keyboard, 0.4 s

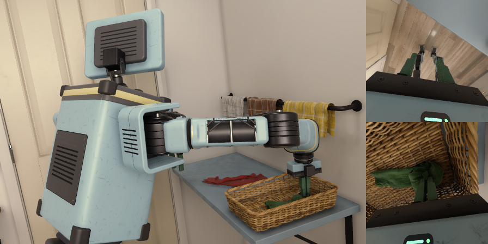R 395 499 1030, -1 100 -1, 99 1 17, 4. L -76 410 1236, 1 100 0, 58 0 -81, 49. Base. Camera 1352, -2 17 98, 99 13 0

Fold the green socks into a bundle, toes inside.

R> d2 f7 w1 x4
